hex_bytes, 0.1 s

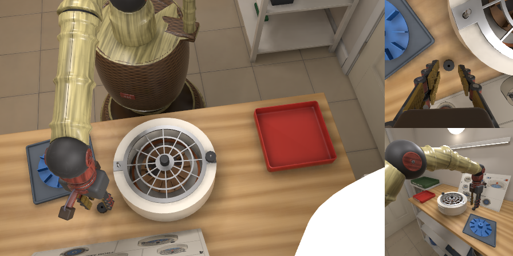R -238 966 303, 0 100 0, 97 0 -26, 40. Camera 1025, 0 88 47, 100 0 0

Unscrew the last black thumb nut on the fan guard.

80381D73E8017FD881B31
